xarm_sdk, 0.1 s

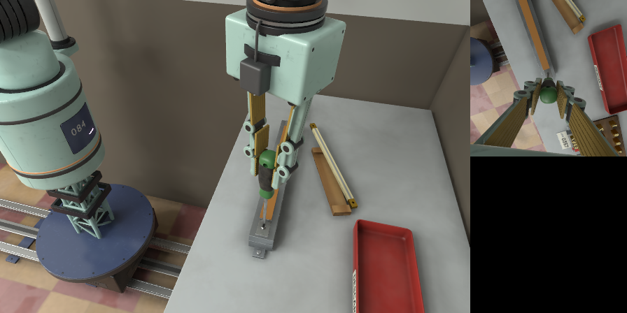R 768 -260 222, 0 0 -100, 89 -45 0, 32. Camera 815 -641 600, -20 70 -68, 96 27 -1
arm.set_servo_cartesian([767.8, -259.8, 221.8, -179.9, 0.2, 63.3])
arm.set_gripper_position(156)

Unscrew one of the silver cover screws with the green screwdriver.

arm.set_servo_cartesian([767.8, -259.8, 221.8, -179.9, 0.2, 51.8])
arm.set_gripper_position(1)
